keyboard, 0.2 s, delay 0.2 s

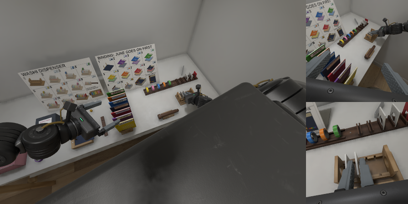R 243 741 492, -29 61 74, 93 1 36, 13. L -187 447 204, 55 53 65, 74 6 -67, 110. Base. Camera 1606, 0 87 49, 100 0 0

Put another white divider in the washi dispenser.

R> d12 r4 w40 z13
